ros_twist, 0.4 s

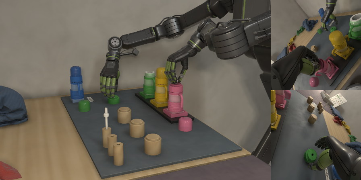R 503 -415 60, 1 0 -100, 50 86 0, 68, tips 15 5 125, 21 88 125, 4 88 125, -12 89 122, -27 87 110. L 326 -158 161, 5 3 -100, -94 34 -4, 7, tips 16 -36 124, 21 -57 125, 3 -59 125, -13 -54 121, -28 -55 109. Base. Camera 903 904 470, -34 -90 -28, -93 36 -1

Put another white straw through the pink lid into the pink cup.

right_twist: {linear: {x: 0.000, y: 0.000, z: -0.052}, angular: {x: 0.00, y: 0.00, z: 0.00}}
right_gripper: {position: 0.057}
right_thumb: {thumb_x: 0.000, thumb_y: 0.010, thumb_z: 0.000}
right_index: {index_x: 0.000, index_y: -0.019, index_z: 0.000}
right_middle: {middle_x: 0.000, middle_y: -0.015, middle_z: 0.000}
right_ring: {ring_x: 0.000, ring_y: -0.016, ring_z: 0.000}
right_little: {little_x: 0.002, little_y: -0.011, little_z: 0.001}
left_twist: {linear: {x: -0.002, y: 0.001, z: 0.005}, angular: {x: 0.00, y: 0.00, z: 0.00}}
left_gripper: {position: 0.009}
left_thumb: {thumb_x: 0.000, thumb_y: 0.030, thumb_z: 0.008}
left_index: {index_x: 0.001, index_y: -0.017, index_z: 0.004}
left_middle: {middle_x: -0.001, middle_y: -0.021, middle_z: 0.007}
left_ring: {ring_x: 0.000, ring_y: -0.003, ring_z: 0.000}
left_little: {little_x: 0.000, little_y: -0.005, little_z: 0.000}
cmd_vel: {linear: {x: 0.000, y: 0.000}, angular: {z: 0.000}}
